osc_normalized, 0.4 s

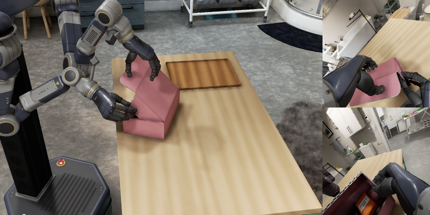R 481 -113 973, 81 39 -43, 43 -90 0, 0, tips 13 36 124, 19 51 125, 4 51 125, -12 49 121, -28 48 109. L 488 -45 1072, -7 -1 -100, -98 -19 8, 61, tips 16 -10 124, 21 -86 126, 4 -86 125, -13 -86 121, -28 -88 110. Base. Camera 871 -1087 1783, -23 76 -61, 96 29 1

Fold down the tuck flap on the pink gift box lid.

[0.000, 0.000, 0.000, 0.000, 0.000, 0.000, 1.00, 0.000, 0.000, 0.000, 0.000, 0.000, 0.000, 0.000, 0.000, 0.000, 0.000, 0.000, 0.000, 0.000, 0.000, 0.000, -0.049, 0.000, -0.147, -0.017, 0.034, -0.014, -0.33, -0.005, 0.010, 0.000, 0.000, 0.000, 0.000, 0.000, 0.000, 0.000, 0.000, 0.000, 0.000, 0.000, 0.000, 0.000, 0.000, 0.000, 0.000]
